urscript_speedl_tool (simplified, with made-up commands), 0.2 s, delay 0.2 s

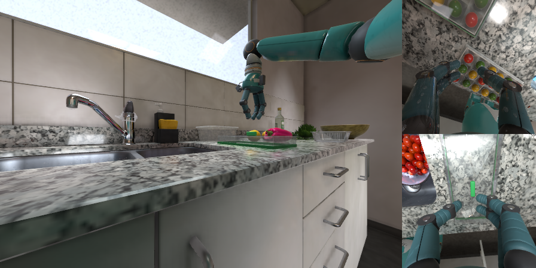R 193 -70 503, 0 100 4, 85 -2 52, 26, tips 0 -22 145, 12 21 147, -12 21 147. L -554 -56 -83, 0 100 0, 46 0 89, 31, tips 0 24 146, 12 -23 147, -12 -23 146. Base. Head -34 0. Camera 214, 0 0 100, 100 0 0

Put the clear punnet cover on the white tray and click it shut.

right: speedl(in_tool([-0.002, 0.003, 0.000, 0.00, -0.01, 0.02]), a=5)
right: rq_move(203)
right: set_thumb([0.000, 0.000, 0.000])
right: set_index([0.000, 0.000, 0.000])
right: set_middle([0.000, 0.000, 0.000])
left: speedl(in_tool([0.000, 0.000, 0.000, 0.00, 0.00, 0.00]), a=5)
left: rq_move(193)
left: set_thumb([0.000, 0.000, 0.000])
left: set_index([0.000, 0.000, 0.000])
left: set_middle([0.000, 0.000, 0.000])
set_base([0.000, 0.000, 0.00])
set_head([0.00, 0.00])
